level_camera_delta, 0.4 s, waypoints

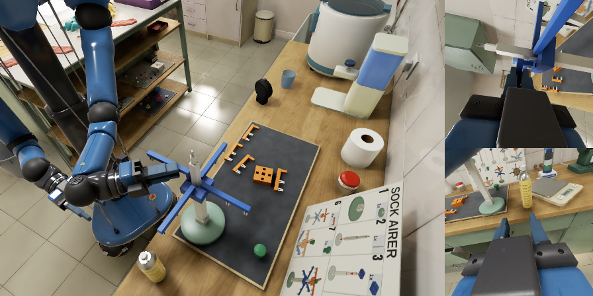R -386 679 335, 85 26 -47, -48 0 -88, 45. L -127 519 365, 96 0 27, 0 100 0, 13. Base. Camera 1832, 0 76 65, 100 0 0

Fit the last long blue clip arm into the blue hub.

R500500500 L499502500500500500487 B500500500
